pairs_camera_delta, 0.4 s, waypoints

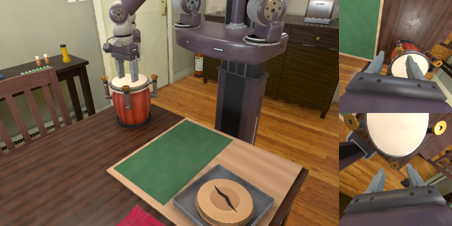R -173 -245 1090, 1 86 51, -97 13 -20, 60. L -156 -137 912, 3 86 51, -81 -28 52, 60. Base. Camera 597, -3 -86 -51

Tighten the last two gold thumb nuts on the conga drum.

R: position x=-1 y=-57 z=-33 rotation rx=+0.1 ry=+0.0 rz=-0.1 | L: position x=+66 y=-57 z=-30 rotation rx=+0.0 ry=+0.0 rz=-0.2 | base forward=+0 left=+0 turn_left=+0.0
